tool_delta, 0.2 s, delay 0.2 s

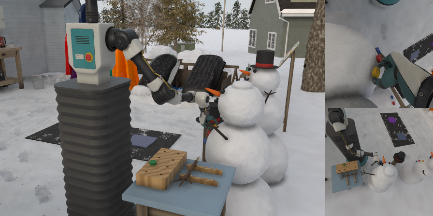R 324 643 1788, 78 56 28, -62 74 25, 18, tips 15 23 124, 16 67 125, 7 45 63, -10 43 56, -22 41 51. Base. Camera 1451, 0 28 96, 100 0 0

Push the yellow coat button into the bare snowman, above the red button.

R500503500500500500507t500495500i500506500r500500500l500500500 B500500500
